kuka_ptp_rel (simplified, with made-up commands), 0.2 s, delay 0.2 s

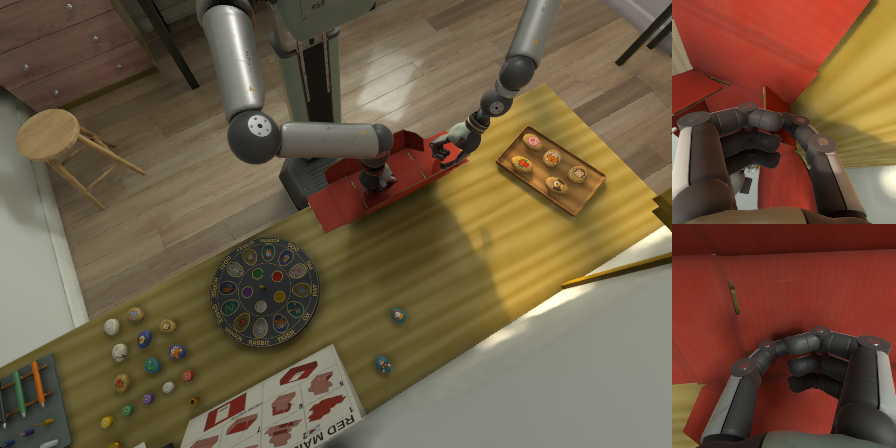R joints 81 21 -113 100 -61 -12 77, 445 -59 15, 1 7 -100, 0 100 7, 0, tips 0 1 141, 23 11 108, 0 12 108, -23 11 108. L joints 86 50 -117 103 -37 7 -21, 494 155 60, 4 -48 -87, 95 29 -11, 0, tips 0 1 146, 23 -11 109, 0 -11 108, -23 -11 109. Torso joints 772. Base. Camera 804 -359 976, -31 13 -94, 49 87 -4

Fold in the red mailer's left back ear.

R: PTP_REL {A1 0.02, A2 -0.10, A3 0.02, A4 0.01, A5 -0.09, A6 -0.02, A7 0.13}
R: GRIP(24.2)
L: PTP_REL {A1 0.52, A2 -5.43, A3 0.67, A4 -0.27, A5 -2.98, A6 -3.92, A7 14.92}
